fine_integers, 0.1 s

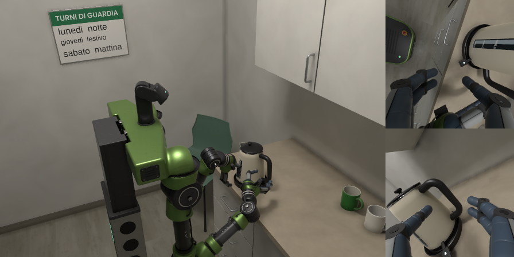R 563 -14 1040, 86 50 -7, 40 -77 -50, 66, tips 0 -42 145, 12 41 147, -12 41 147. L 431 38 1040, 32 12 -94, 91 23 34, 46, tips 0 32 146, 12 -31 147, -12 -31 147. Camera -196 -1128 2007, 31 83 -46, 93 -37 -5
56302,-1378,104030,-19004,44,-15358,6586,0,-4183,14523,1151,4104,14673,-1151,4122,14668,43144,3798,104031,17909,23176,4430,4567,0,3209,14566,1151,-3068,14684,-1152,-3067,14676

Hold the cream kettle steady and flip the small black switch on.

52887,-3338,104269,-18991,46,-15365,6619,0,-4161,14525,1152,4080,14713,-1152,4136,14680,43159,3805,104029,17909,23175,4438,4597,0,3181,14540,1151,-3028,14634,-1151,-3027,14625
